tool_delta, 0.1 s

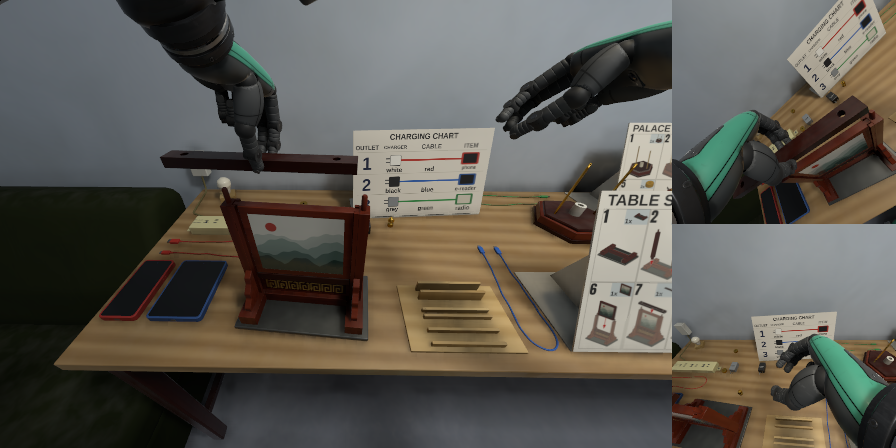R 236 95 327, -61 77 16, 25 -1 97, 28, tips 15 25 125, 24 68 126, 6 68 125, -10 41 66, -22 39 59. L -101 134 311, -5 100 1, -12 0 -99, 20, tips 16 -28 124, 23 -63 126, 6 -63 126, -10 -43 56, -22 -42 51. Base. Head 0 30. Camera 1276, 0 63 78, 100 0 0

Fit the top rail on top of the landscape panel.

R500500500500500500501t500500500i500500500m500500500r500500500l500500500 L534500512500500501485t501476492i498512496m500512495r500500500l500500500 B500500500
